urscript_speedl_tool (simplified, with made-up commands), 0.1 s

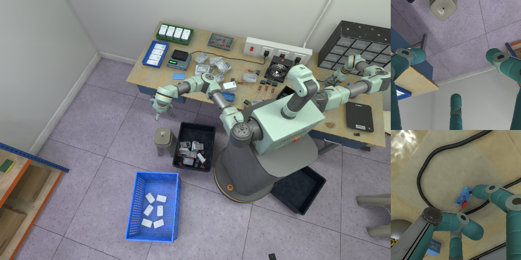R 973 1227 910, 0 100 0, 4 0 100, 47, tips 0 26 109, 30 17 147, -29 17 147. L -241 1028 592, -30 94 16, -22 9 -97, 88, tips 0 52 147, 45 -26 147, -45 -26 147. Base. Camera 1275, -2 91 41, 100 2 0

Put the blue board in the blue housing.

right: speedl(in_tool([0.000, 0.002, 0.051, 0.00, 0.00, 0.00]), a=5)
right: rq_move(172)
right: set_thumb([0.000, 0.000, 0.000])
right: set_index([0.000, 0.000, 0.000])
right: set_middle([0.000, 0.000, 0.000])
left: speedl(in_tool([0.000, 0.000, 0.000, 0.00, 0.00, 0.00]), a=5)
left: rq_move(96)
left: set_thumb([0.000, 0.000, 0.000])
left: set_index([0.000, 0.000, 0.000])
left: set_middle([0.000, 0.000, 0.000])
set_base([0.000, 0.000, 0.00])
